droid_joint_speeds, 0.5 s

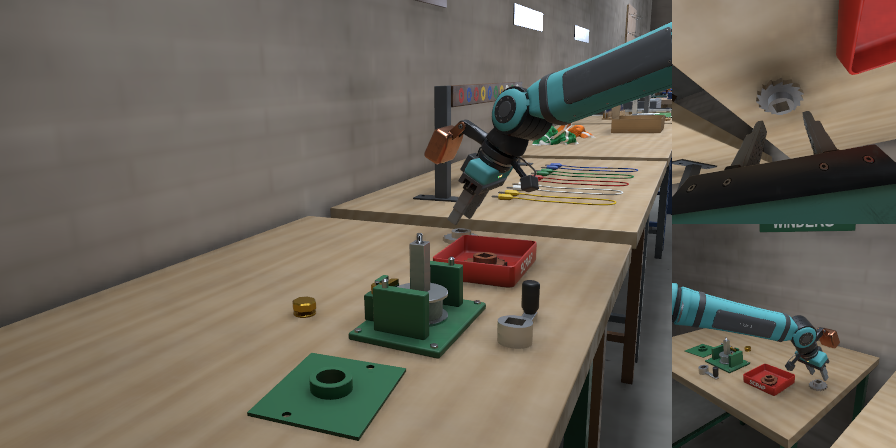R joints 49 8 100 14 43 -26, 598 -555 53, 45 -25 -86, 50 87 0, 52. Camera 678 568 302, 15 -96 -23, -99 -14 -5

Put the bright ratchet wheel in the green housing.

[0.00, 0.02, 0.05, 0.02, -0.07, -0.03, 0.53]
